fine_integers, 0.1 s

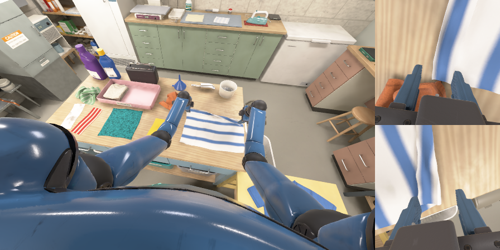R 683 -248 63, 32 9 -94, 95 0 32, 56. L 717 135 40, 40 -8 -91, -91 -1 -40, 48. Base. Camera 98 15 798, 52 11 -85, 21 -98 0
68304,-24834,6269,20658,21004,4379,5635,71681,13515,3973,-20160,20264,-5076,4806,0,0,0

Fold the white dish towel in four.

66771,-25410,6000,20128,20283,4678,5635,71748,13363,4075,-19742,19726,-4981,5057,-4,4,1
